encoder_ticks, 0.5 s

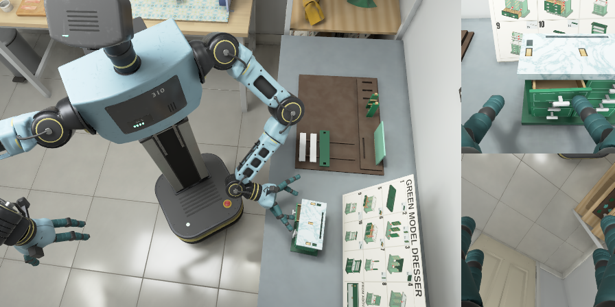R joints 46 103 -26 131 -70 99 125, 315 -356 438, 0 0 -100, 0 100 0, 112, tips 19 -66 131, 19 66 131, -19 66 131, -19 -66 131. L joints 40 35 -96 93 -13 -107 -141, 450 286 125, 60 72 -34, 77 -64 0, 112, tips 18 92 115, 19 -92 115, -19 -43 131, -19 44 132. Torso joints 862. Base. Camera 674 15 1261, -40 13 -91, 46 88 -7
2567,3214,1751,3542,1253,3175,3475,112,19,-66,131,19,66,131,-19,66,131,-19,-66,131,2500,2443,957,3101,1897,832,447,112,18,92,115,19,-92,115,-19,-43,131,-19,44,132,862,0,0,2048

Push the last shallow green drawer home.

2567,3214,1751,3542,1254,3175,3475,112,19,-66,131,19,66,131,-19,66,131,-19,-66,131,2509,2460,962,3092,1902,862,443,112,18,92,115,19,-93,115,-19,-43,131,-19,43,132,862,0,0,2048
